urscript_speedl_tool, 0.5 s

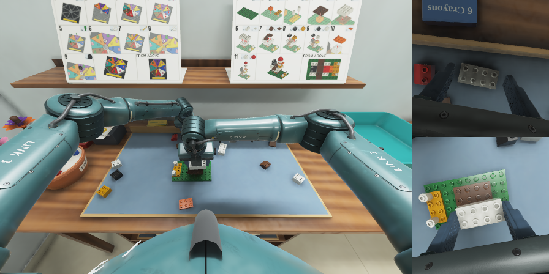R -31 428 325, 0 97 24, 100 -1 4, 62. L -77 454 548, 5 90 42, 99 0 -12, 73. Base. Head 0 42. Camera 510, 0 67 74, 100 0 0

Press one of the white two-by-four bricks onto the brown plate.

speedl(in_tool([-0.013, -0.019, 0.017, -0.01, 0.00, 0.06]), a=5) # right
rq_move(133) # right
speedl(in_tool([0.001, -0.001, 0.001, 0.00, 0.00, 0.01]), a=5) # left
rq_move(86) # left
set_base([0.000, 0.000, 0.000])
set_head([0.00, 0.00])
